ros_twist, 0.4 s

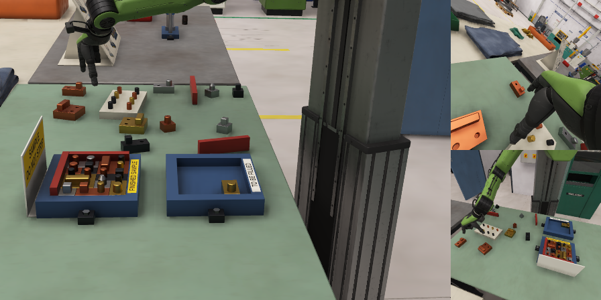R 359 -530 84, -1 -6 -100, 5 -100 6, 70, tips 15 -12 123, 15 101 125, 6 43 74, -10 40 66. Base. Camera 685 1065 558, -38 -84 -39, -91 40 4

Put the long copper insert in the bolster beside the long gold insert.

twist: {linear: {x: 0.018, y: -0.098, z: -0.002}, angular: {x: 0.00, y: 0.03, z: -0.64}}
gripper: {position: 0.045}
thumb: {thumb_x: 0.000, thumb_y: 0.048, thumb_z: 0.003}
index: {index_x: 0.000, index_y: -0.051, index_z: 0.004}
middle: {middle_x: 0.000, middle_y: 0.000, middle_z: 0.000}
ring: {ring_x: 0.000, ring_y: 0.000, ring_z: 0.000}
cmd_vel: {linear: {x: 0.000, y: 0.000}, angular: {z: -0.002}}
